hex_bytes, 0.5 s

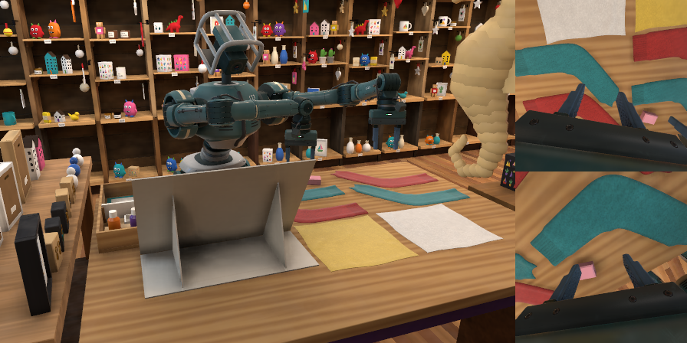R 149 466 1414, -1 100 0, -100 -1 9, 74. L 427 379 1334, -1 99 -17, -100 0 4, 56. Base. Camera 560, 0 33 94, 100 1 0

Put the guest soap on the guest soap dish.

65B6168D980980E8515478008008008008008007E0800800800
